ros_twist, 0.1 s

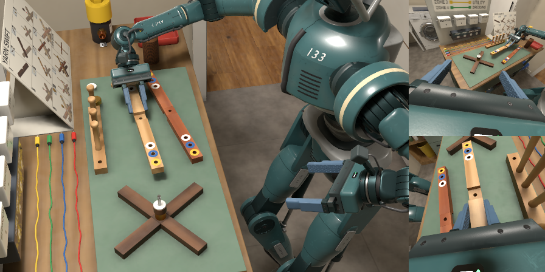R 458 -293 67, 7 76 -64, 100 -9 0, 32. L 297 346 330, 64 -66 -39, -75 -66 -12, 110. Base. Camera 769 1025 1221, -26 -68 -69, -93 37 0

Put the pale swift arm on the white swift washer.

right_twist: {linear: {x: 0.046, y: 0.209, z: 0.089}, angular: {x: -0.01, y: 0.00, z: 0.33}}
right_gripper: {position: 0.001}
left_twist: {linear: {x: 0.000, y: 0.000, z: 0.000}, angular: {x: 0.00, y: 0.00, z: 0.00}}
left_gripper: {position: 0.110}
cmd_vel: {linear: {x: 0.000, y: 0.000}, angular: {z: 0.00}}
